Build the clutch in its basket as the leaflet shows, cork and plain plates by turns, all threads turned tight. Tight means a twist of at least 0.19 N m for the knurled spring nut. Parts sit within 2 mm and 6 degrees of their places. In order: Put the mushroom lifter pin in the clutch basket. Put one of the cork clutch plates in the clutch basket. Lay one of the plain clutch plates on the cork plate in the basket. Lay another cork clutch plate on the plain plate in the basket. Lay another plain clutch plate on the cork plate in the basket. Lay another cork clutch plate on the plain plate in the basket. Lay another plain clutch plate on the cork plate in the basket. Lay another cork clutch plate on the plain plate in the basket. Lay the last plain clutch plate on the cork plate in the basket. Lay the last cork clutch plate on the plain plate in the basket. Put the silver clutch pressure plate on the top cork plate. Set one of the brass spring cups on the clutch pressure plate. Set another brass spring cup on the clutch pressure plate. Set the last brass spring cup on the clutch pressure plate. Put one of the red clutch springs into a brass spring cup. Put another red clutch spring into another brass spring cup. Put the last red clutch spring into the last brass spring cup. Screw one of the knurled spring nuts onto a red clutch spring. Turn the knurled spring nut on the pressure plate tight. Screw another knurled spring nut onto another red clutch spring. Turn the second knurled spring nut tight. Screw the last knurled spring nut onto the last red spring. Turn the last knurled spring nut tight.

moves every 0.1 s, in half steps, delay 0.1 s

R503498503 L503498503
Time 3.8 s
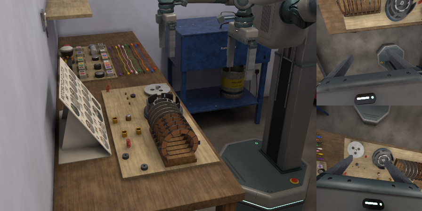C528 R513624618500600500528500404128e521575701 L578622545500600500472500596128e653532512

B502502501
B506509502
B511518504
B517527506
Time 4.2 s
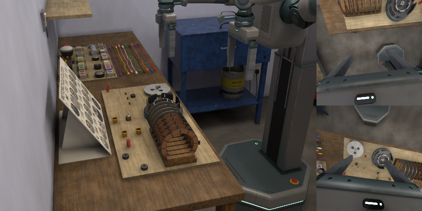C528 R513624615500600500528500404128e520575697 L577621542500600500472500596128e653532509

B522535508
B527543510
B531549511
B535554512
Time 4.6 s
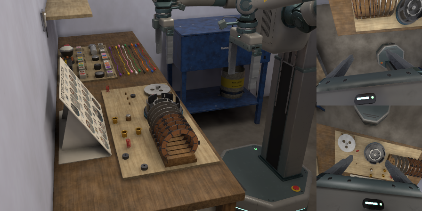C528 R509624591500600500531500405128e514575674 L575622520500600500469500595128e652532490

B537557513
L501498502 B538560514
B538561514
B538560514
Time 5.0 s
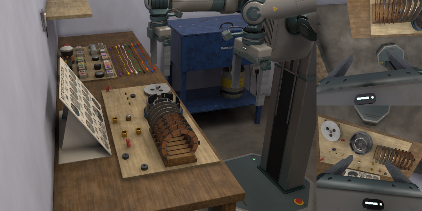C528 R504625557500600500534500406128e506575640 L573622488500600500466500594128e651532462

B536558514
B534554513
B532550511
B528544510
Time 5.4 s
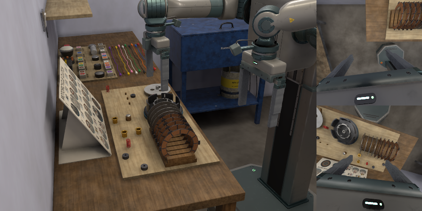C528 R501624526500600500538500407128e500575610 L573622459500600500462500593128e651532436

B523537509
B518528507
B513520505
B507511503
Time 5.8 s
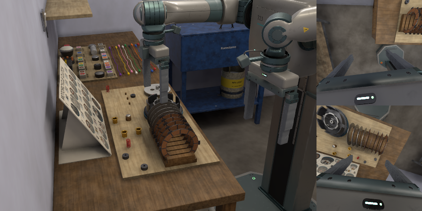C528 R500624508500600501540500408128e497575592 L573622443500600501460499592128e652532421

hold
hold
hold
hold
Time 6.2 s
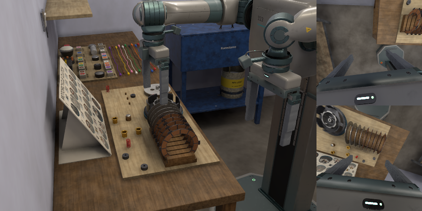C528 R500624508500600500540500408128e497575591 L573621443500600500460500592128e652531420

hold
hold
hold
hold
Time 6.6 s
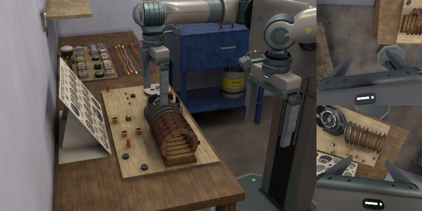C528 R500625507500600500540500408128e497575590 L573622442500600500460500592128e652532420

hold
hold
hold
hold
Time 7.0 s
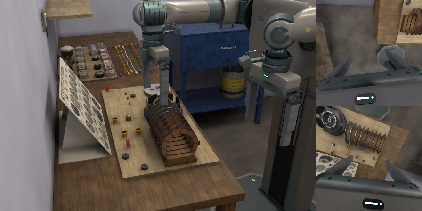C528 R500624507500600500540500408128e497575590 L573622442500600500460500592128e652532420

R498502510500504500460
R495506519500510500460e495490517
R488514536500522500460e489484534
R479522550500530500460
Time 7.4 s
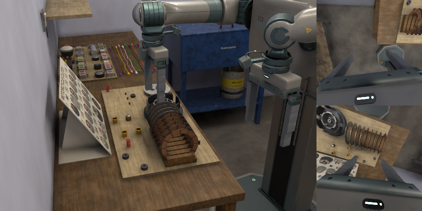C528 R499626509500600500536500407086e496574593 L573622442500600500460500592128e652532420

R472528564500540500460
R470536571500546500479
R467538573500548500500
R467538576500550500500
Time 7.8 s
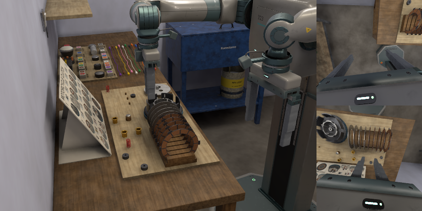C528 R494631519500600500512500401035e493576604 L573622442500600500460500592128e652531420

R467538576500550500500
R467536576500550500500
R467536576500550500500
R468538578500550500500
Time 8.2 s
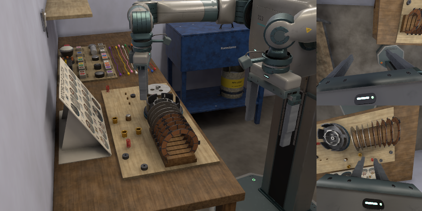C528 R488637531500600500484500401035e491580616 L573622442500600500460500592128e652531420

R468538578500550500500
R467538576500548500500
R467538576500548500500
R467538576500548500500
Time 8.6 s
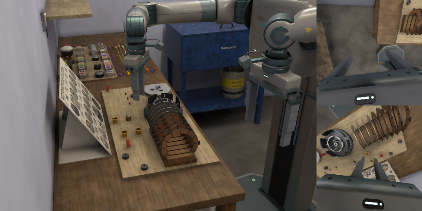C528 R483644544500600500457500410035e491584628 L573622442500600500460500592128e652531420

R467538576500550500500
R468538578500550500500
R467538576500550500500
R467538576498550501500
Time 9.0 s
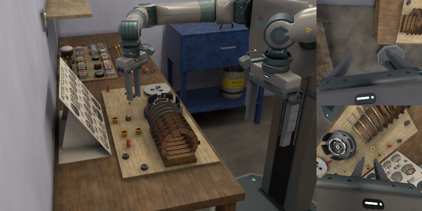C528 R477650556500600500434500425035e492588640 L573622442500600500460500592128e652531420

R467540576500550500500
R467540576500550500500
R468548575500548500500
R469560569500544500500
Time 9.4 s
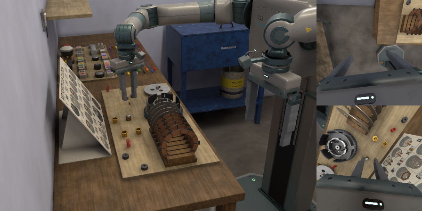C528 R472657568500600500415500447035e494591650 L573622442500600500460500592128e652531420

R478580552500532500500
R488594530500520500500
R497586513
R500564503
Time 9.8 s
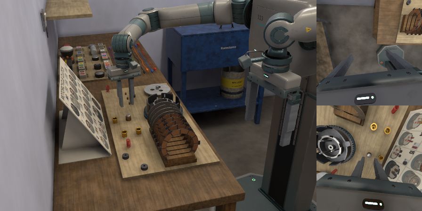C528 R468671574501600500408501460035e496598655 L573621443500600500460500592128e652531420

R501534502
hold
hold
hold
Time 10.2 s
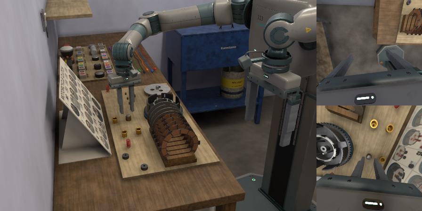C528 R468676574500600500408500460035e497600654 L573622443500600500460500592128e652531420

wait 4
R504496502
hold
hold
R501498502
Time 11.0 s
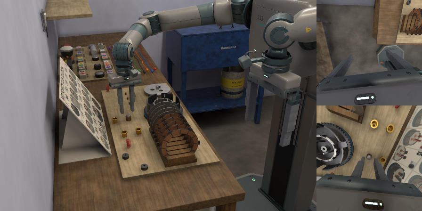C528 R469676574500600500408500460035e497600655 L573622443500600500460500592128e652531420

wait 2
R503508503
R503516503
R503526503
R501526502
